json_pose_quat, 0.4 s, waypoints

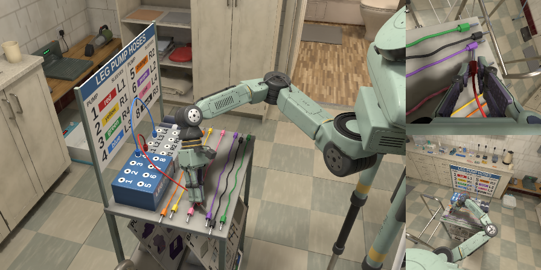R 655 120 46, -23 56 -79, 48 78 41, 15. Camera 479 859 858, 17 -78 -60, -98 -20 -1
{"arm": {"position": [0.655, 0.120, 0.046], "rotation": [0.185, -0.207, -0.924, -0.263], "gripper": 0.015}}

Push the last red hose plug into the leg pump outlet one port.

{"arm": {"position": [0.662, 0.123, 0.104], "rotation": [0.096, -0.194, -0.952, -0.216], "gripper": 0.006}}
